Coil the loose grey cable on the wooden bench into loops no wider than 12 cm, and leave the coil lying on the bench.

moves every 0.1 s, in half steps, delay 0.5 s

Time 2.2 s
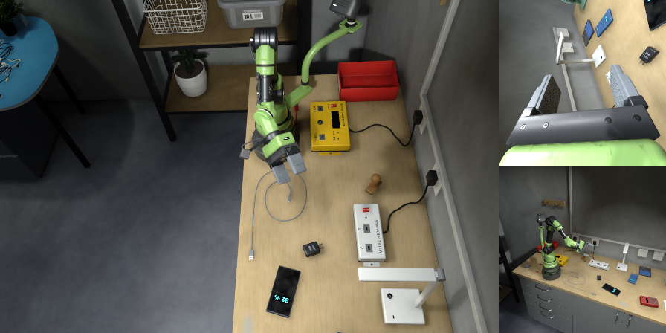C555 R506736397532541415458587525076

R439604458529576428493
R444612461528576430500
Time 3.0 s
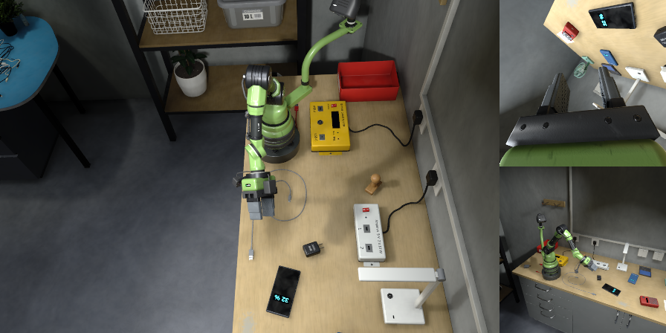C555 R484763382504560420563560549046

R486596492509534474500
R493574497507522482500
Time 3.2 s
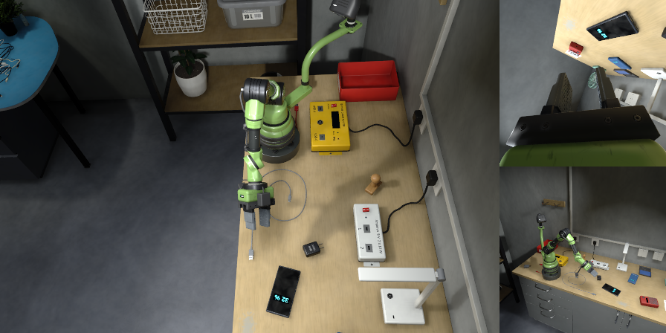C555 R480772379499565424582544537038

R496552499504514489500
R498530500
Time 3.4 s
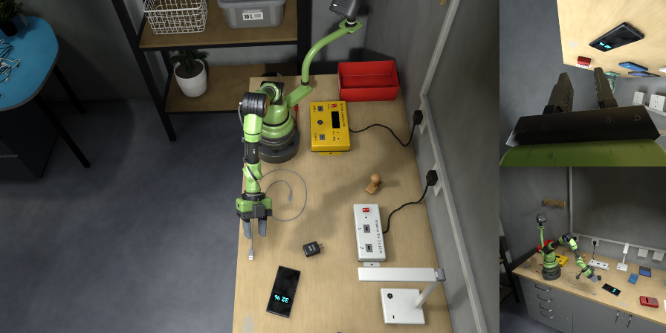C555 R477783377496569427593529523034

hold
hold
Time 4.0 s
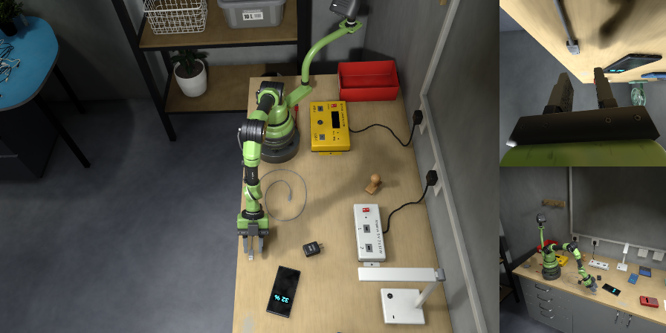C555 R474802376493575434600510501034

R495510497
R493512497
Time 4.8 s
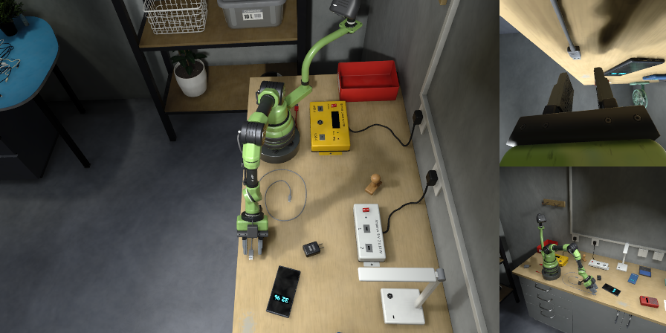C555 R474804375493575435600509500034

R498516498
R498516498
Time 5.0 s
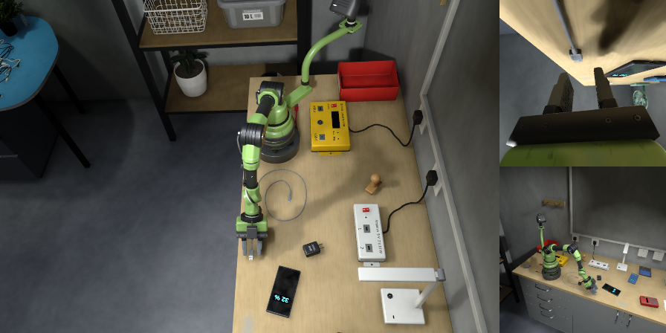C555 R473805375493576435600510500034

R500516500
R500514500
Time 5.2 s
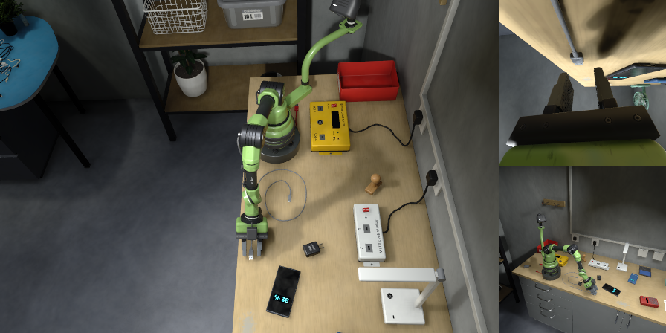C555 R473806375492576435600510500034

R500514500
R500514500
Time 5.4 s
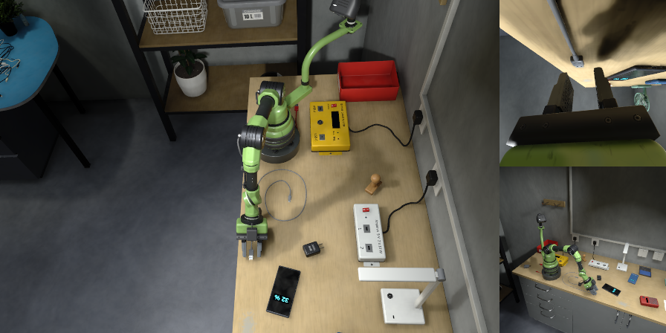C555 R473807375492576436600510500034

R500500500
hold
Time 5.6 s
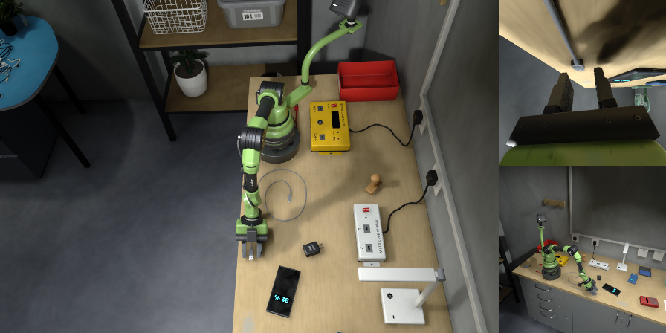C555 R473809375492576436600510500034

hold
hold
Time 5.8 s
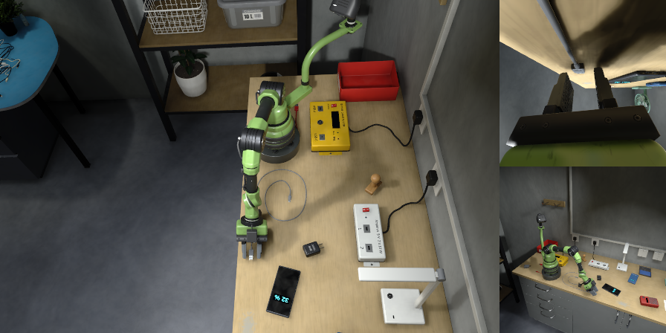C555 R473810375492576436600510500034

hold
hold
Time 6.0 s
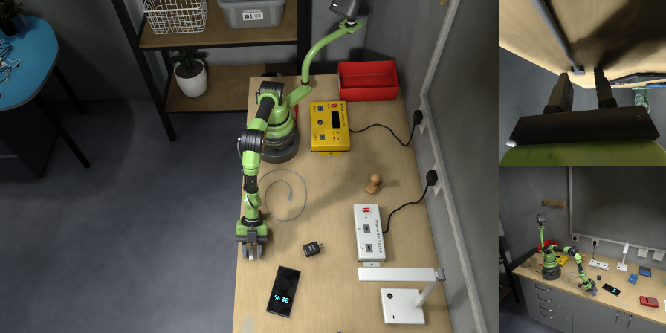C555 R473810375492576435600510500034

R500500500500500500466
hold
hold
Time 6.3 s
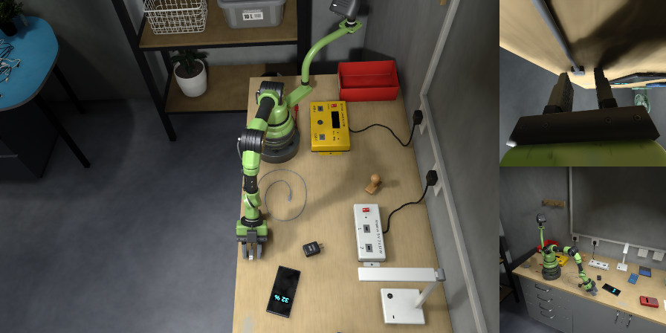C555 R473810375492576436600510500034

hold
hold
hold
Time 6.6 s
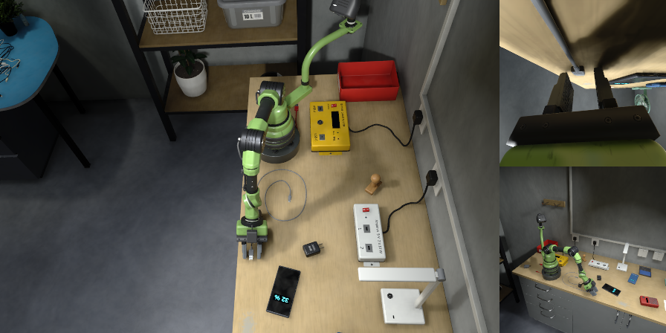C555 R473810375492576436600510500034

R507492503500492502500
R513484506501482506500
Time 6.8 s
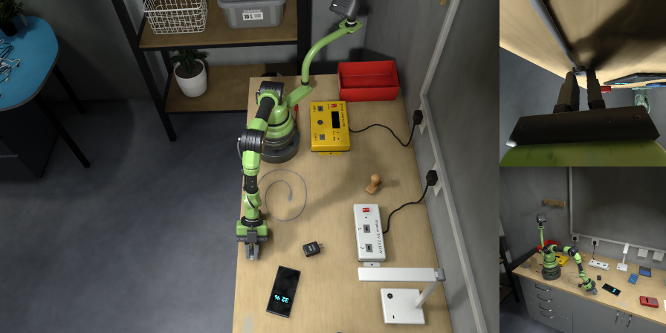C555 R473810375492576436600510500015

R529470513502462510500
R545456522501442516500
R559442534500422520500
R569432544498410521500
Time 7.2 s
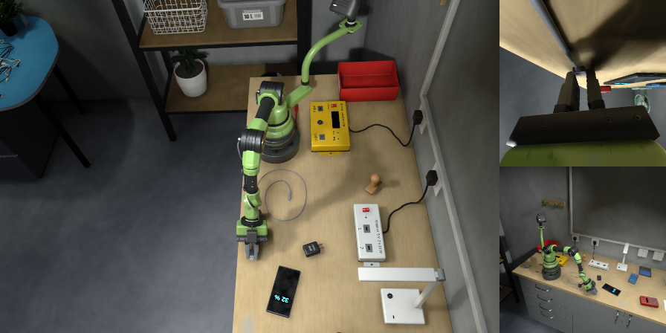C555 R473810375492576436600510500014

R573428552494402521500
R572426558491398518500
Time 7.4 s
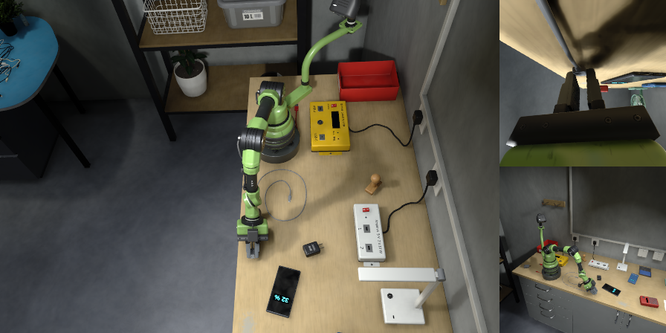C555 R474809375494576435599511505014

R568428563486398515500
R565430567485398509500
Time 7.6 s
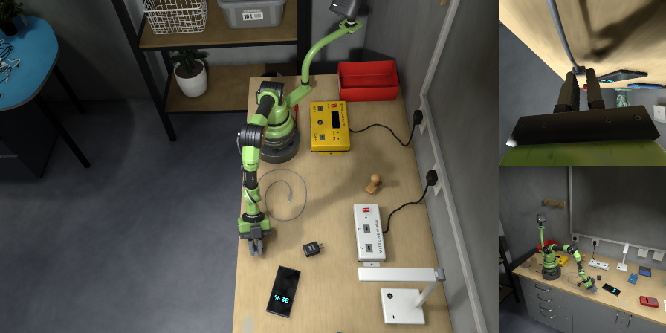C555 R477805377501576435597516520014

R558432571482400503500
R552434574482398499500
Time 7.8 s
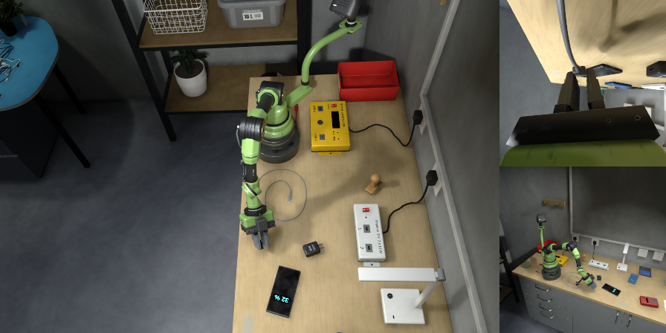C555 R483800380512576437588522543014

R545434577483398497500
R539436580483396495500
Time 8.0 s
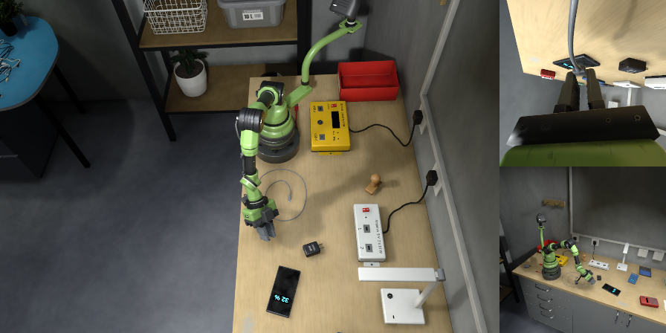C555 R488794384525576440571527564014

R529436582485394495500
R521436584485390497500
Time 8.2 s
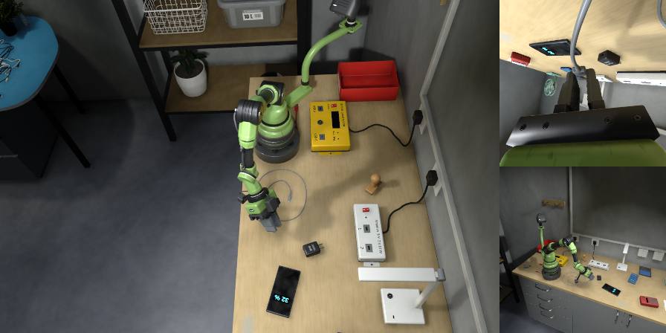C555 R493788389539574445551532580014

R511436583486386503500
R503438583487382508500
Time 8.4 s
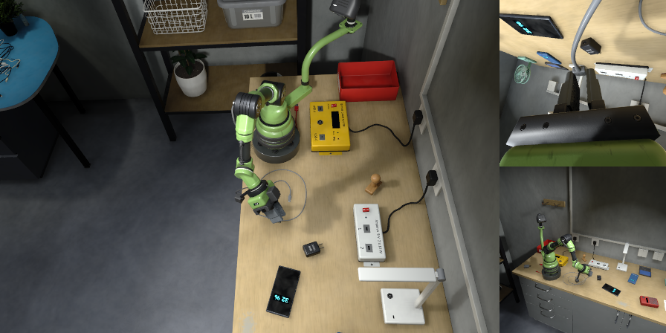C555 R497783395553571454528537589014

R494438578488380514500
R485436574489378518500
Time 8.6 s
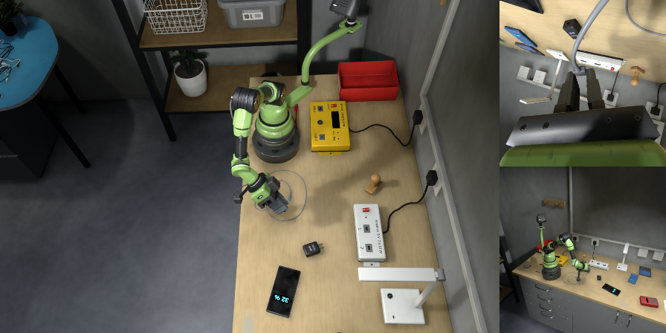C555 R501778401565569467503541591015

R480434567488378525500
R475430562487376529500
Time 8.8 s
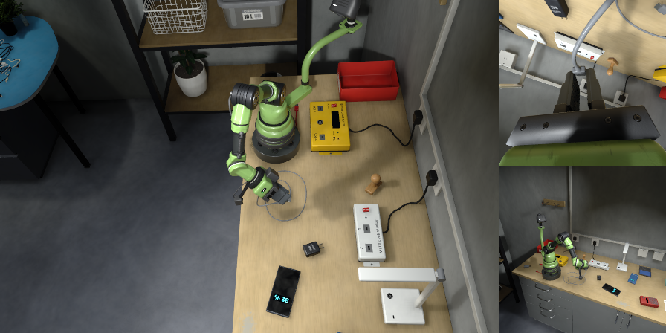C555 R503773408572567484477545586015

R471424552486376533500
R469420544484374535500
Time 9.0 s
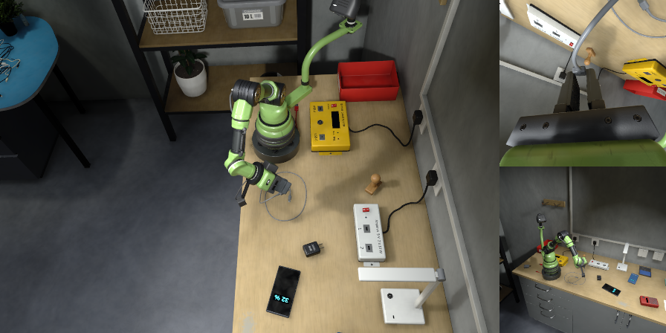C555 R503768414572569505450547573015

R470412534483374538500
R470408524481374538500
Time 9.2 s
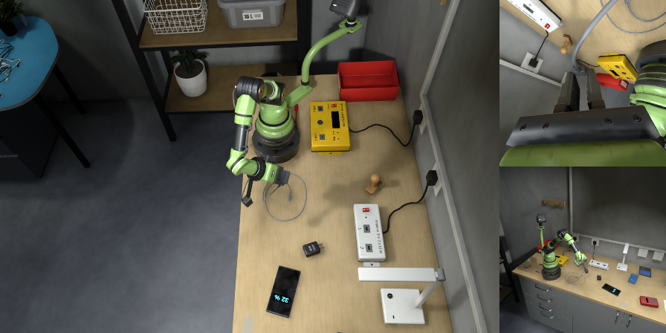C555 R502763420564573525427546551015

R474400515479374540500
R477394506479374540500
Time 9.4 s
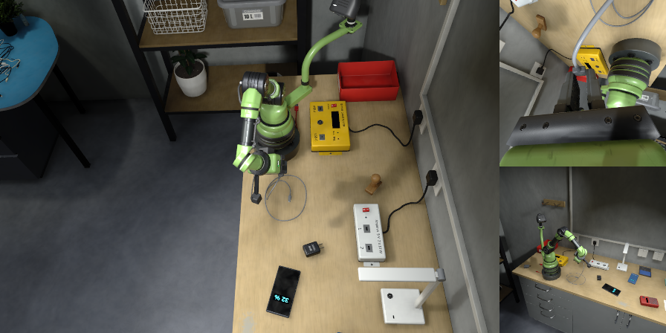C555 R500758425546579541411541522015

R484388499479374542500
R489382494482374544500
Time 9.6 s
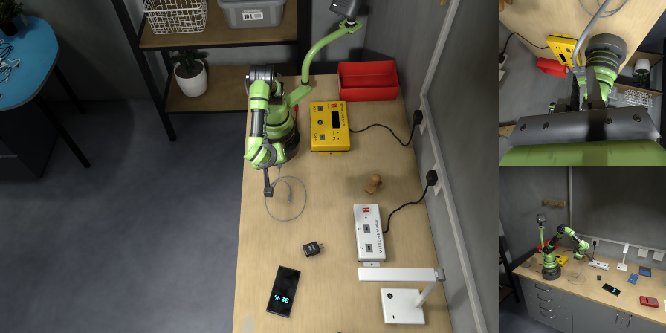C555 R498752428523584549406532489015

R494378489482374548500
R501372486483374550500
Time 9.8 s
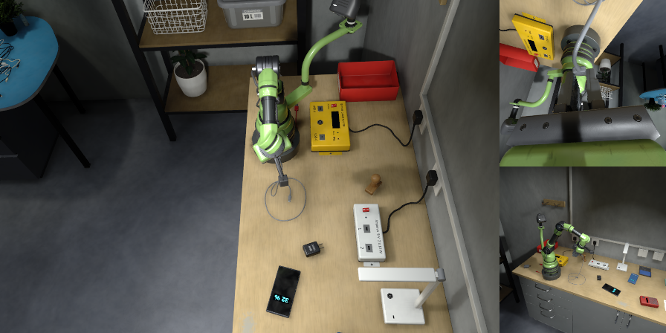C555 R495744430497588547413521456015

R508366486481378554500
R516362487480380559500
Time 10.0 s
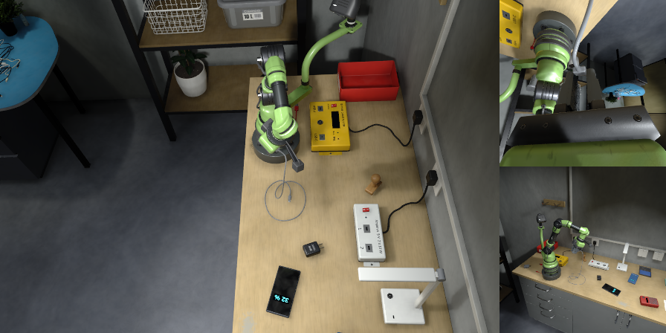C555 R493736431473589537431509428015

R523358490479386565500
R527354493478390569500
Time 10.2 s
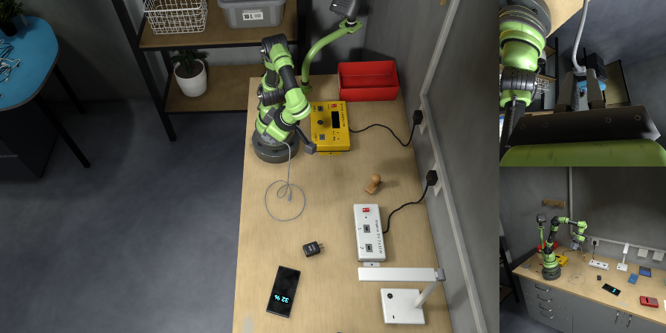C555 R492727431453586519459498409015

R530350499478396577500
R533348504475402584500
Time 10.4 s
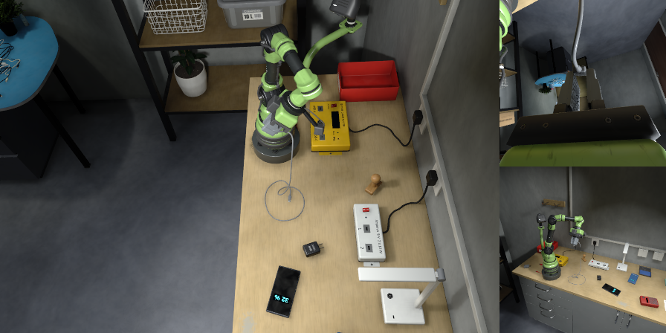C555 R492717429439579497492490401015

R534350510472412593500
R536352518467424600500
